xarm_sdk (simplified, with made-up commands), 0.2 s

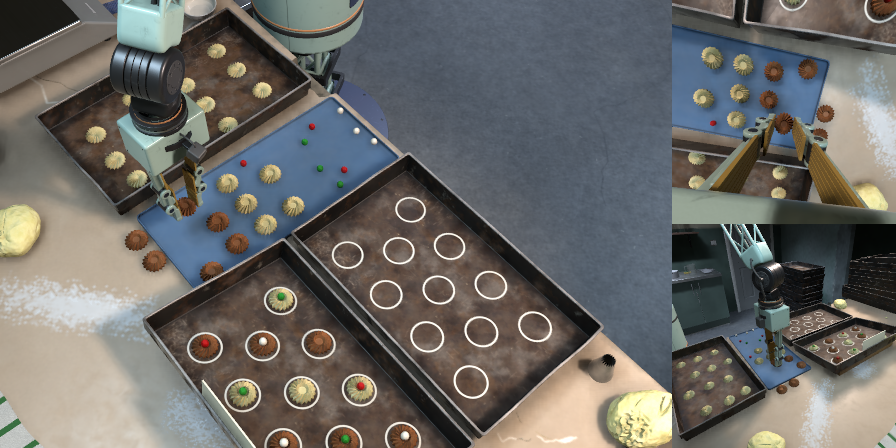R 29 -781 955, 0 0 -100, -48 -88 1, 35. Base. Camera 534 -1455 2111, -16 52 -84, 95 31 1
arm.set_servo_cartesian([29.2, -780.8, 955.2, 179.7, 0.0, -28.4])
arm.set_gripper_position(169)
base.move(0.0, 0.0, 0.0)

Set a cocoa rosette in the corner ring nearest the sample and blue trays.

arm.set_servo_cartesian([83.5, -775.8, 969.9, 180.1, 0.3, -28.3])
arm.set_gripper_position(162)
base.move(0.1, -0.1, 0.0)
